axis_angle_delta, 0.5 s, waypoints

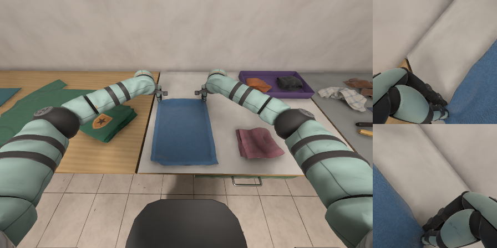R 675 -99 849, 0 0 -100, 100 10 0, 0, tips 12 31 105, 19 43 106, 3 42 106. L 668 147 850, 0 0 -100, -100 4 0, 0, tips 13 -33 105, 18 -44 106, 3 -41 105. Base. Head 0 45. Camera 157 0 1328, 58 0 -81, 0 -100 0

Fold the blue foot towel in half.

right position: 2.1 0.1 0.1; rotation: -0.32 -0.95 0.03 0.1; thumb: 0.7 4.3 -2.9; index: -0.5 -3.0 -2.0; middle: 0.2 -1.5 -0.9
left position: 2.2 0.1 0.0; rotation: 0.42 -0.90 0.14 0.1; gripper: 0.0; thumb: 0.6 -4.2 -2.8; index: -0.4 3.0 -1.8; middle: 0.1 1.4 -0.9
base: 0.0 0.0 0.0
head: -0.1 0.0
